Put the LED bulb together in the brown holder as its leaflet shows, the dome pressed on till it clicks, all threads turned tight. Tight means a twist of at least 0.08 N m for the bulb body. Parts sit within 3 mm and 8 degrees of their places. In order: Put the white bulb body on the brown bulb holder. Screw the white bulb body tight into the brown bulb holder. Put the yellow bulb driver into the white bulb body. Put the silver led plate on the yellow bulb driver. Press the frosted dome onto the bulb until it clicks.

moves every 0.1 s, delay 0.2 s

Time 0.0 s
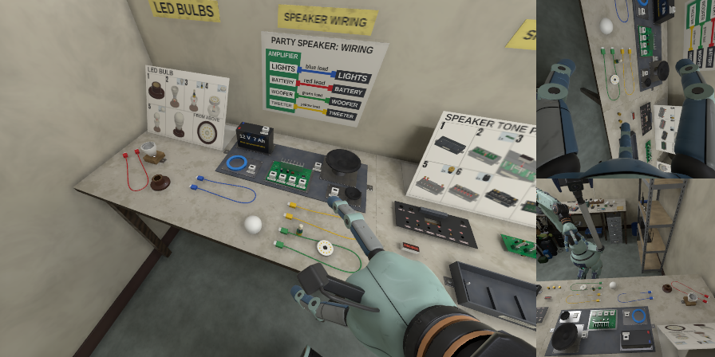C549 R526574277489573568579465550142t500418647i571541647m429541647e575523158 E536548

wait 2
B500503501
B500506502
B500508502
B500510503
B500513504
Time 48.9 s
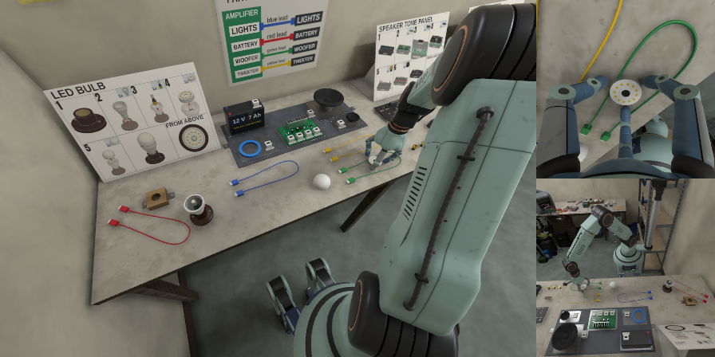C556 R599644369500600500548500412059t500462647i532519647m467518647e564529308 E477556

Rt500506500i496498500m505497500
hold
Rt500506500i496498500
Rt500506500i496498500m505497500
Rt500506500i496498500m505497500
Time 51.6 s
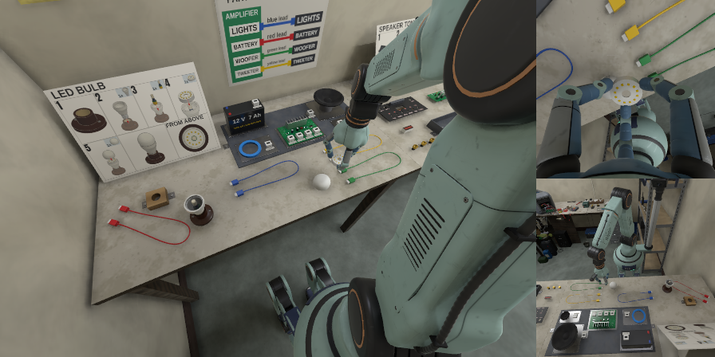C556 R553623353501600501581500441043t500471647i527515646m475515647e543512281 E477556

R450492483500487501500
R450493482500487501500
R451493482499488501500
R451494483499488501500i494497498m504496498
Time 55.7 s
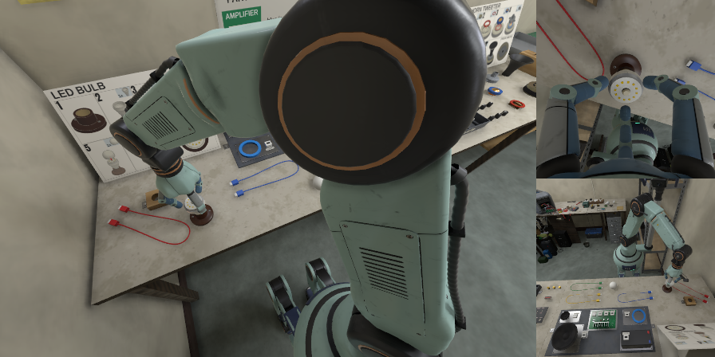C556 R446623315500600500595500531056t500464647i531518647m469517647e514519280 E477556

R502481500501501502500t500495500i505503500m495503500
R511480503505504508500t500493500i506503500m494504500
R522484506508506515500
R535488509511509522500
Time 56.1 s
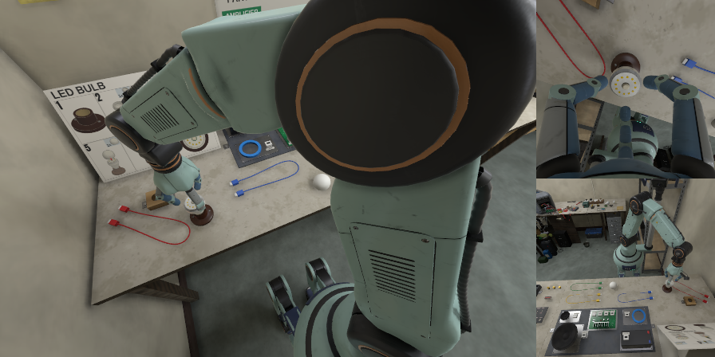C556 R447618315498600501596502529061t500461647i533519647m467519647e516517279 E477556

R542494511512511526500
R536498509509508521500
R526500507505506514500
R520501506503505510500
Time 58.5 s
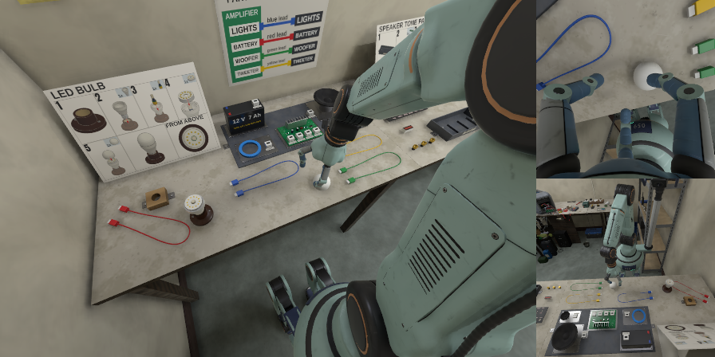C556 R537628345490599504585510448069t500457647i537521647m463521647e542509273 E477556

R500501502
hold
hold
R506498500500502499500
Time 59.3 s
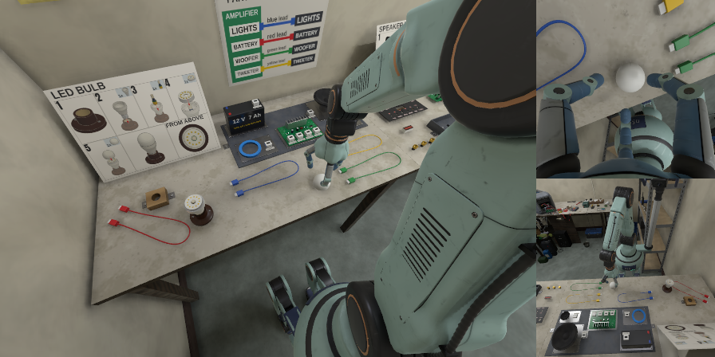C556 R543630346500600500581500442069t500457647i537521647m463521647e541511279 E477556

hold
hold
hold
R500513500
R500525499
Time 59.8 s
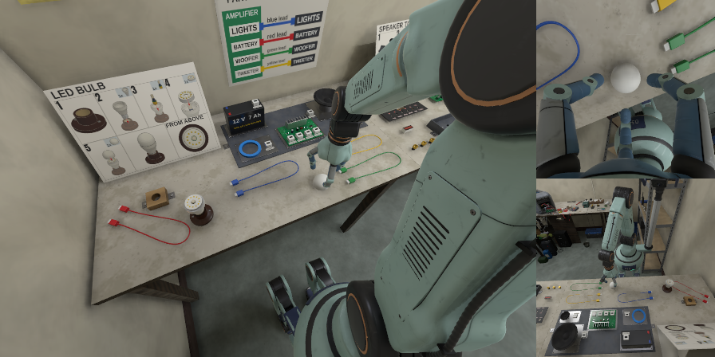C556 R545631346500600500581500441069t500457647i537521647m463521647e542511280 E477556

R500525500
R500518500
R500512500
R500509500
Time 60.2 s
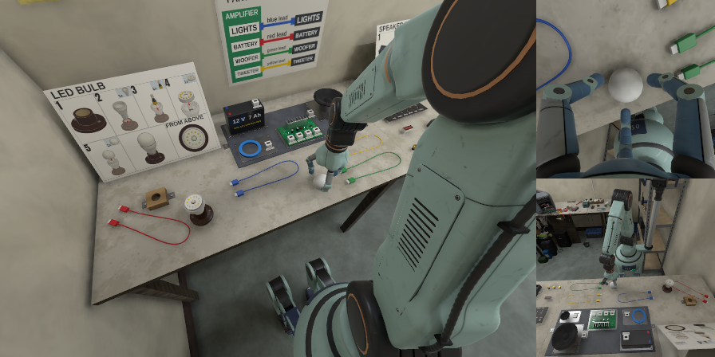C556 R545639345500600500581500441069t500457647i537521647m463521647e542514285 E477556

R500505500
hold
hold
Rt500505500i496498500m505497500
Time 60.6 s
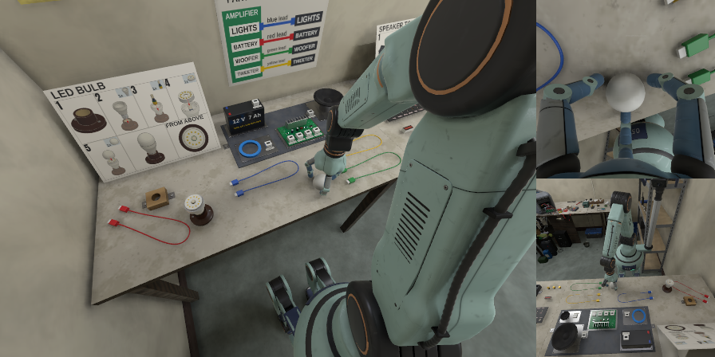C556 R545643345500600500581500441069t500457647i537521647m463521647e542515288 E477556

hold
R500500500500501500500t500505500i496498500
Rt500505500i496498500m505497500
Rt500505500i496498500m505497500
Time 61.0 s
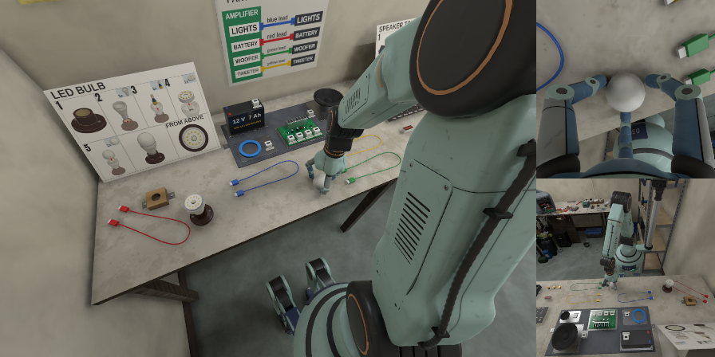C556 R545643345500600500580500441062t500461647i534519647m467519647e542515288 E477556

Rt500505500i496497500m505497500
Rt500501500i499499500m502499500
Rt500504499i495497499m506496498
Rt500508497i490495497m510494496
Rt500510497i488493496m512493495
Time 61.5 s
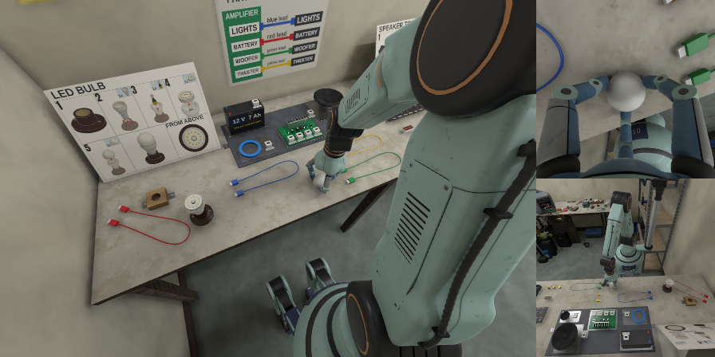C556 R545643345500600500580500440055t500465647i531518647m470518647e542515288 E477556

hold
hold
R500493500
R498486499500499500500m510493497
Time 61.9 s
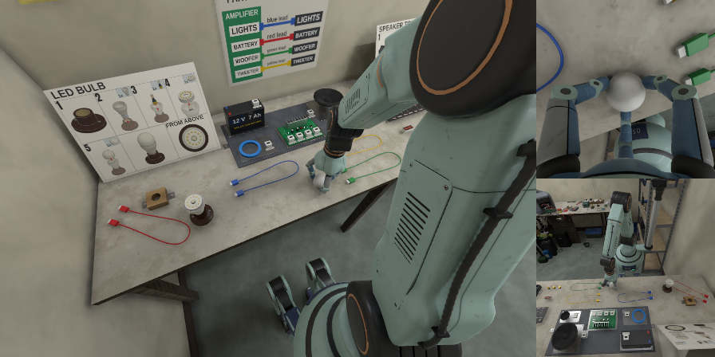C556 R545643345500600500580500440052t500466646i530517646m471517646e542515288 E477556

R491480497501496500500
R481477494501492501500
R468477490500489501500
R458478487500488501500
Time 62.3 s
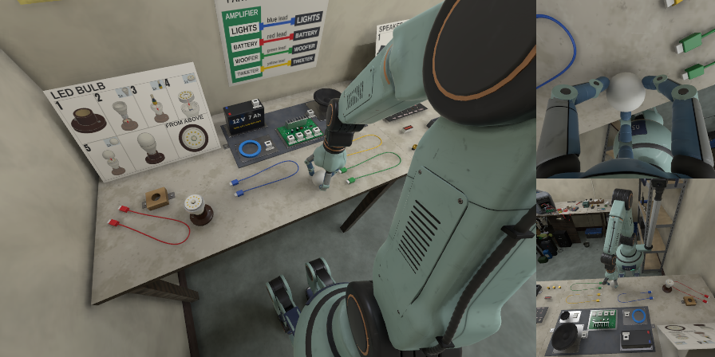C556 R542636345500600501583501444052t500466646i530517646m471517646e541513283 E477556

R453480485501487501500
R452482485501487502500
R451483485500487502500
R451485485500486502500
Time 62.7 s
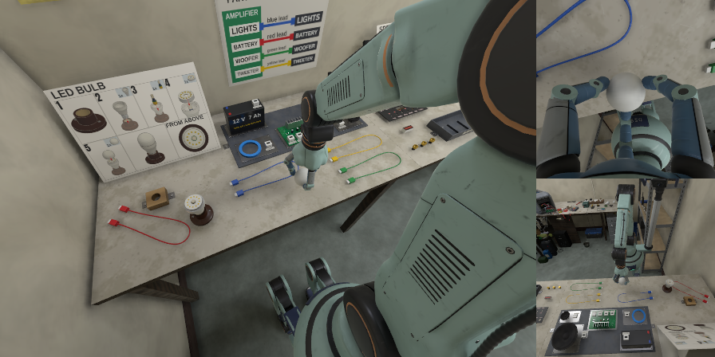C556 R523627339499600503592502460052t500466646i530517646m471517646e540509273 E477556

R450487485500486502500
R450487484501487502500
R451488484501487502500
R450489485501487502500
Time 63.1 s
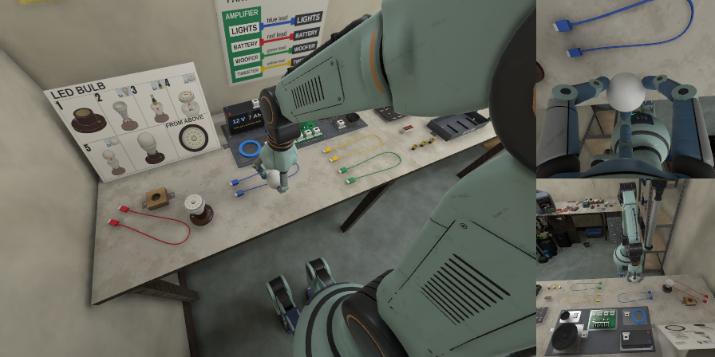C556 R501620332497600503598504480052t500466646i530517646m471517646e540508268 E477556

R450491486501487502500
R450492484500487502500
R449493484501487501500
R448494484501486501500
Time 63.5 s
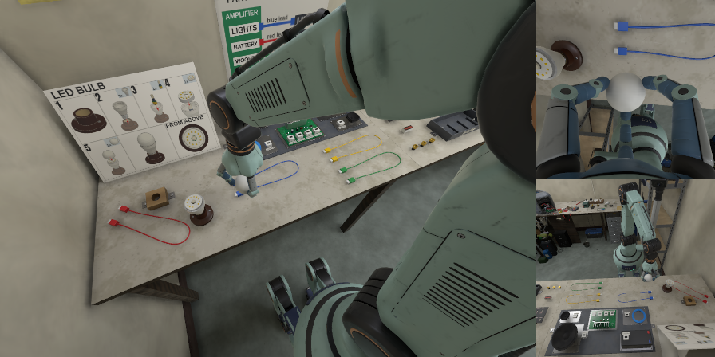C556 R480615325495600505600505500052t500466646i530517646m471517646e538509269 E477556

R448497484501486502500
R451501485501488502500
R461507488501490501500
R471512491501491501500
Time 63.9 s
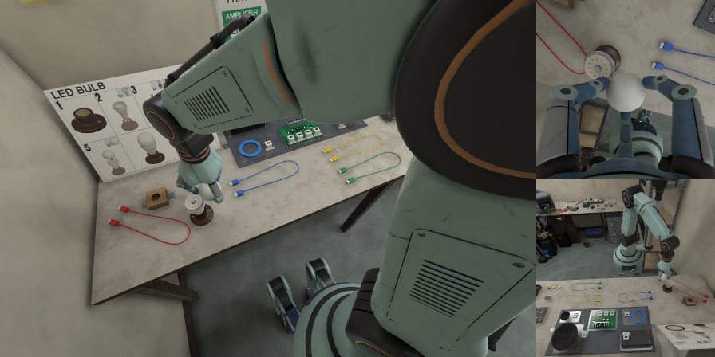C556 R457613318493600506598506521052t500466646i530517646m471517646e529511273 E477556

R485512496
R496510499
hold
hold
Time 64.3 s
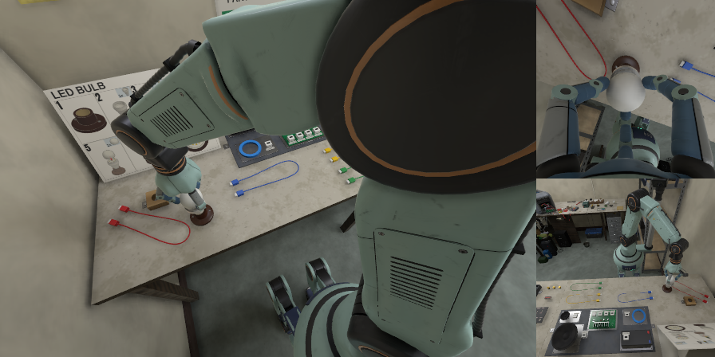C556 R446617314492599506595506530052t500466646i530517646m471517646e521514276 E477556

hold
R501503500
R501506500500500501500
R500506500
R500504501
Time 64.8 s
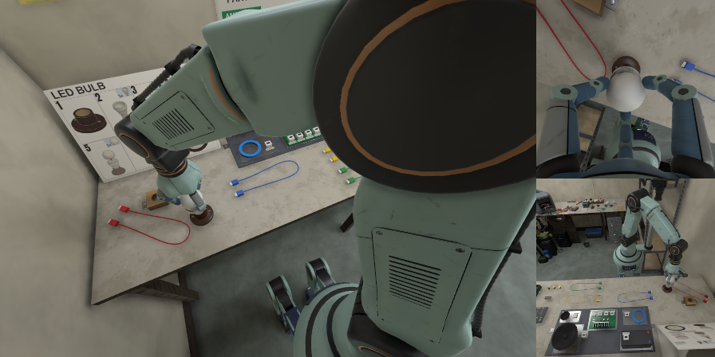C556 R447618314491599506595506530052t500466646i530517646m471517646e520515276 E477556

R499503501499500499500
R498502502
R497502502499500498500
R498502501497499496500
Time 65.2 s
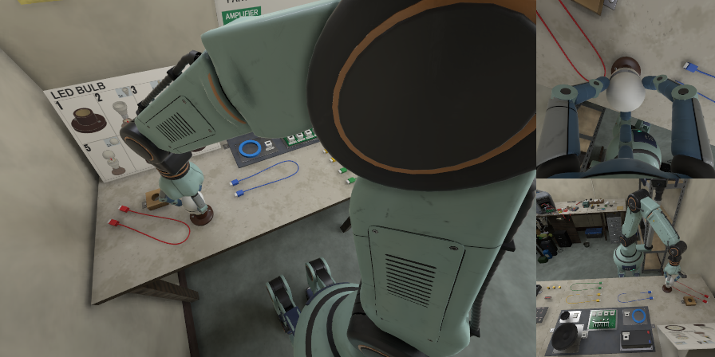C556 R446621315491599505595507530052t500466646i530517646m471517646e519515277 E477556

R499502500496499495500
R500502501497500495500
R500502500498500496500
hold
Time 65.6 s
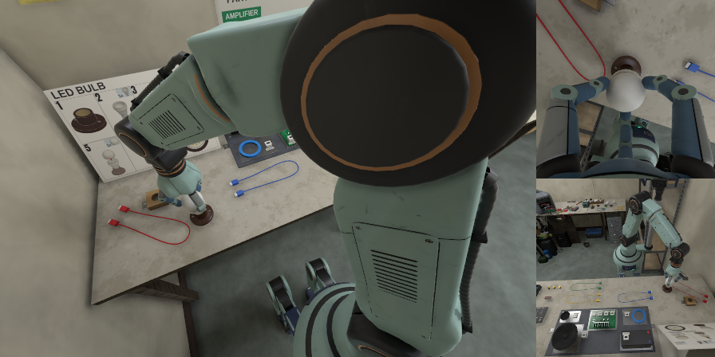C556 R446621315496600501595503531052t500466646i530517646m471517646e516517279 E477556

R500501500500500500500
hold
Rt500512496i486493495m514491495
Rt500521492i475487489m524485489
Rt500528488i467481482m533480482
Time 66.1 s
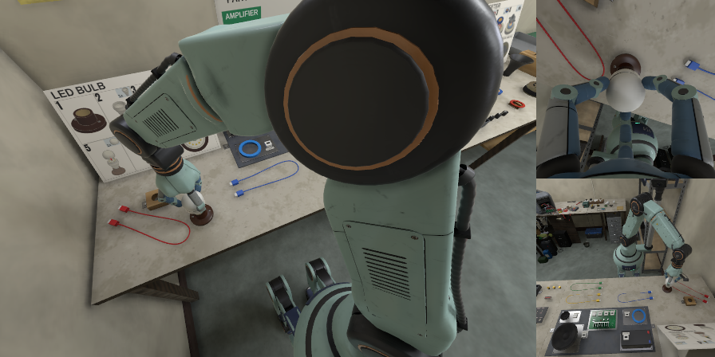C556 R446622315500600500595500531052t500466646i530517646m471517646e514518280 E477556

R500503500t500528488i467481482m534480481
R500505500
R500507500
R500508500
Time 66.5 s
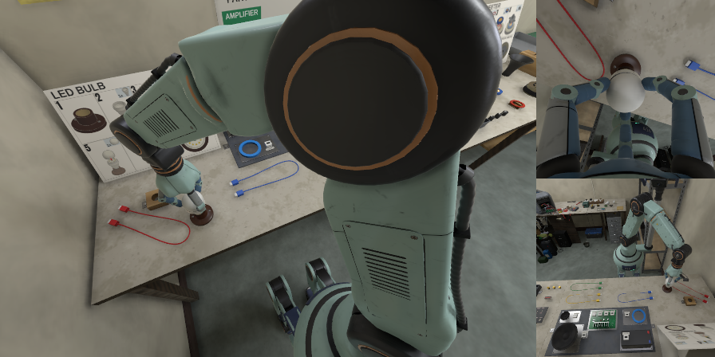C556 R446622315500600500595500531050t500467646i528517645m472516646e514518280 E477556

R500509500
R500510500
hold
hold
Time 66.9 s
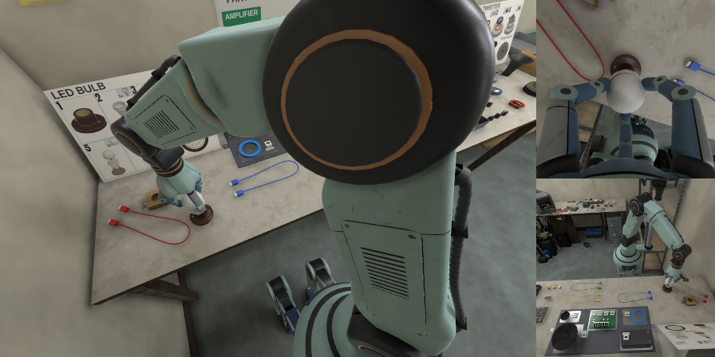C556 R445622315499600500595501531049t500468645i528517645m472516646e514518280 E477556

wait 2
R501505500
R501502500
R500499500
R500497500
hold
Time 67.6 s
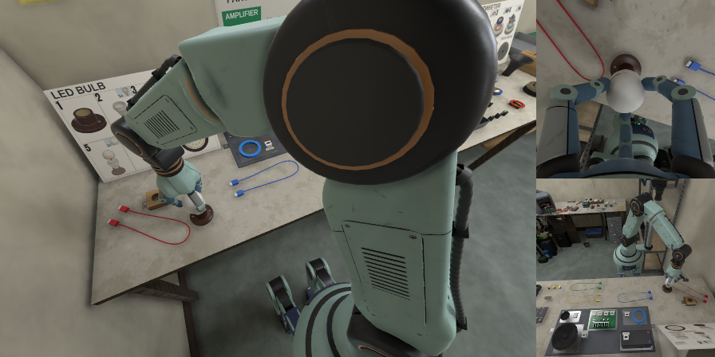C556 R446622315500600500595500531049t500468645i528517645m472516646e514518280 E477556

hold
hold
R500500500
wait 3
Rt500517495i480487492m522488491
Rt500503499i496498499m504498499
Rt500498500i501501500m499501500
Rt500497500i503502500m497502500
Rt500493500i506503500m493504500
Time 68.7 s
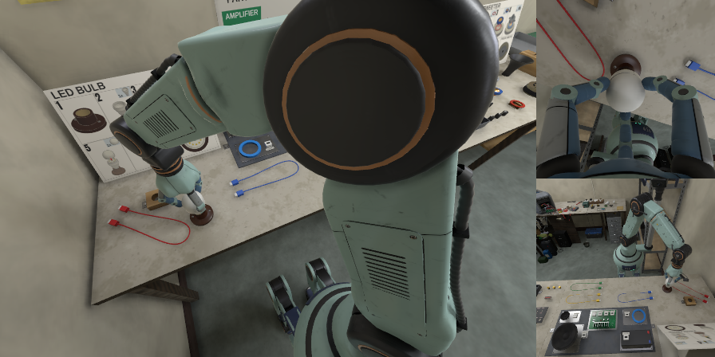C556 R446622315500600500595500531052t500466646i529518646m471516646e514518280 E477556

Rt500492500i507504500m492505500
Ri505502500m494504500
Rt500498500m498502500
R500497500i501500501
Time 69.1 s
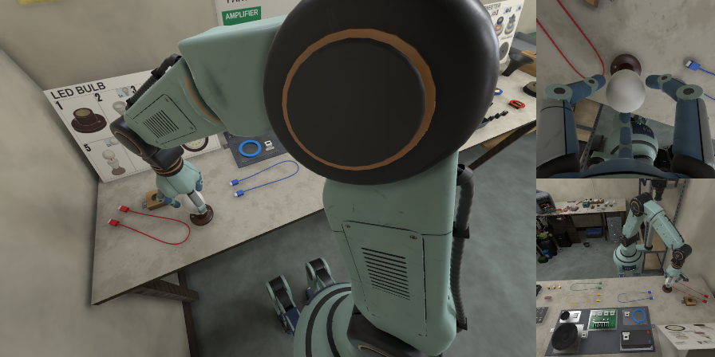C556 R446622315500600500595500531067t500458646i535521646m464521646e514518280 E477556

R500489500
R501482500500500501500t500500501
R501479500501500503500
R502477500501500508500
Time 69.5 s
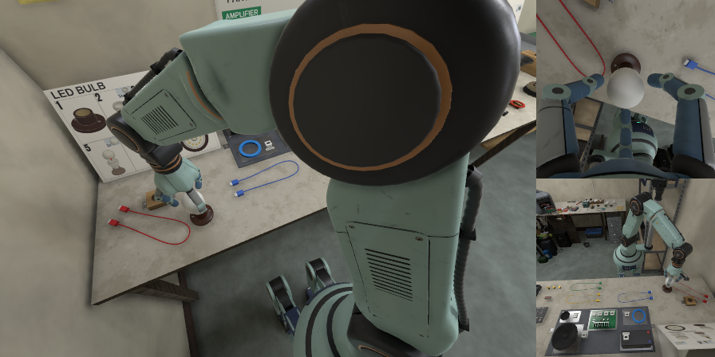C556 R446619315499600500595501531070t500457646i537522647m463522646e515518279 E477556

R506475499502500516500
R512474498503501523500
R516474497503500525500
R518476497503500525500
